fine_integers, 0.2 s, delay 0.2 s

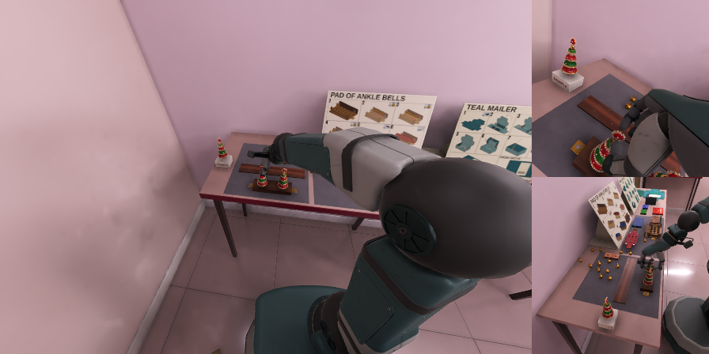R 529 189 102, 1 29 -96, 100 -4 0, 12, tips 17 27 106, 18 64 108, 7 43 74. Base. Camera 21 173 579, 70 0 -71, 0 -100 0
52908,18899,10164,-21099,-20189,-3150,1170,1715,2709,10649,1760,6423,10762,665,4334,7416,0,0,0

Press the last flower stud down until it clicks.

52905,18921,9052,-21094,-20179,-3185,941,1715,3009,10550,1698,6421,10715,648,4333,7440,-17,0,0
